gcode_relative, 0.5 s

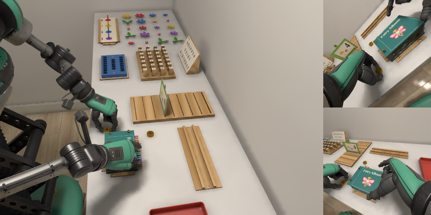R 458 -190 78, -8 67 -74, 99 11 0, 69, tips 15 -10 123, 15 104 124, 6 44 74, -10 40 66, -22 39 59. L 408 -26 15, -1 -1 -100, -99 14 1, 10, tips 15 -29 124, 16 -63 125, 6 -45 63, -10 -42 56, -22 -42 51. Base. Camera 502 -804 719, 10 78 -62, 99 -11 2

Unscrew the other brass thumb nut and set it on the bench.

T1 G91 G1 X0.0 Y0.0 Z0.0 A0.0 B0.0 C0.0 S71.5
T2 G91 G1 X0.0 Y0.0 Z0.0 A0.0 B0.0 C0.0 S17.5
T2 M100 (thumb) -0.2 9.1 1.4
T2 M100 (index) -0.1 -9.5 1.7
T2 M100 (ring) 0.0 1.8 -0.1
